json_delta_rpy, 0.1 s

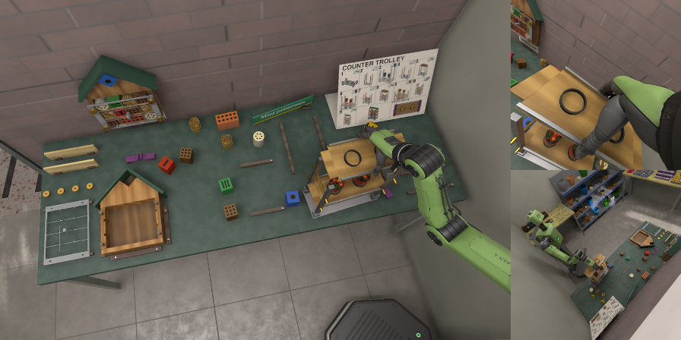R 629 -290 429, 13 3 -99, 86 -50 10, 96, tips 18 -17 121, 21 111 121, 4 109 125, -12 109 122. Base. Camera 585 269 1381, 26 -28 -92, -75 -66 -1

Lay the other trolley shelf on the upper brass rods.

{"arm": {"position": {"x": 0.2, "y": 0.0, "z": -5.3}}}
